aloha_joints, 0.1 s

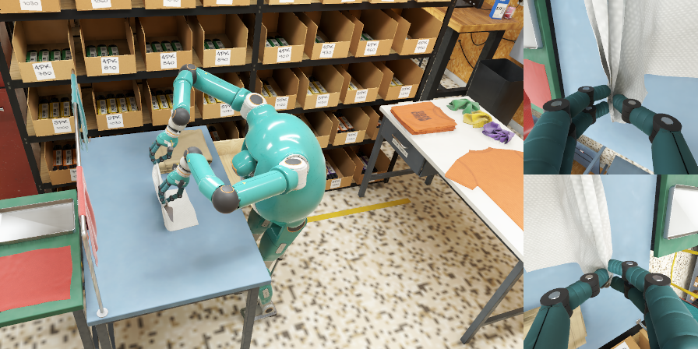R joints 107 64 -82 119 76 -78 83, 499 -137 1042, 48 -1 -88, 88 -1 48, 0, tips 0 -11 145, 12 3 147, -12 5 147. L joints 101 48 -80 115 67 -82 90, 494 58 991, 48 0 -87, -87 3 -48, 1, tips 0 10 145, 12 -8 146, -12 -7 147. Torso joints 472. Base. Camera 682 1374 2279, -31 -69 -65, -94 33 10
[1.765, 0.840, -1.391, 1.999, 1.162, -1.433, 1.564, 0.00, 0.000, 0.010, 0.145, 0.012, -0.008, 0.146, -0.012, -0.007, 0.147, 1.872, 1.111, -1.431, 2.075, 1.321, -1.354, 1.445, 0.00, 0.000, -0.011, 0.145, 0.012, 0.003, 0.147, -0.012, 0.005, 0.147, 0.472, 0.000, 0.000, 0.000]

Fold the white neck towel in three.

[1.739, 0.820, -1.407, 1.937, 1.115, -1.397, 1.533, 0.00, 0.000, -0.014, 0.131, 0.012, 0.010, 0.137, -0.012, 0.015, 0.136, 1.832, 1.078, -1.447, 2.002, 1.263, -1.316, 1.412, 0.00, 0.000, 0.015, 0.131, 0.012, -0.018, 0.135, -0.012, -0.015, 0.136, 0.472, 0.000, 0.000, 0.000]
